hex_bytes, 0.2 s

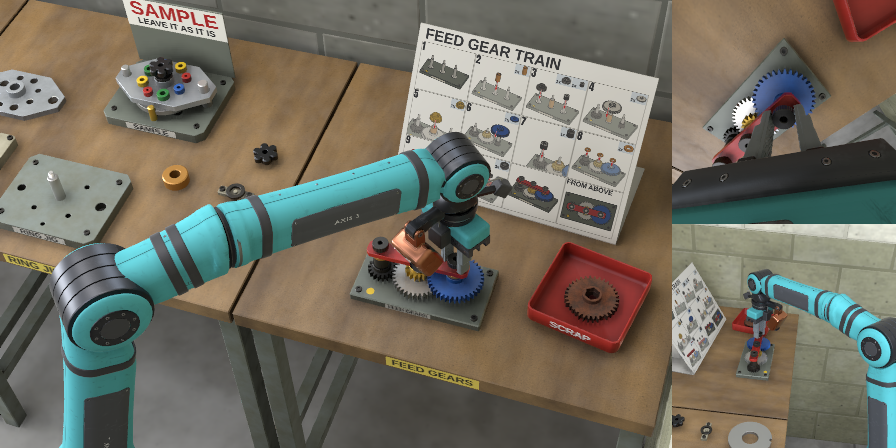R 78 1465 1130, 0 100 0, 63 0 -77, 27. Camera 1565, -6 77 64, 100 8 0

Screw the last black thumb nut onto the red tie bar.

800801800800800800CB3
